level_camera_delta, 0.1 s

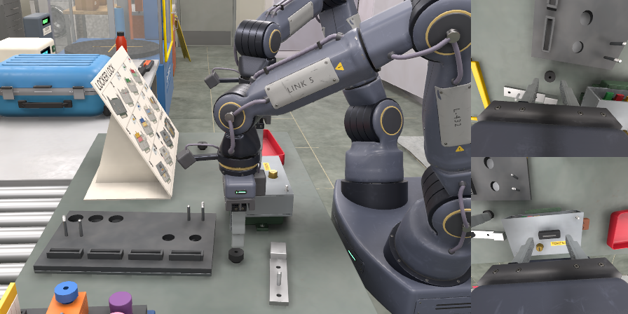R 45 369 922, 0 100 0, -7 0 100, 64. L 10 445 726, 0 100 0, -7 0 100, 43. Base. Camera 505, 1 39 92, 100 -2 0

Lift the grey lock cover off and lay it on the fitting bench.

R500508500500500500500 L500500500 B500500500
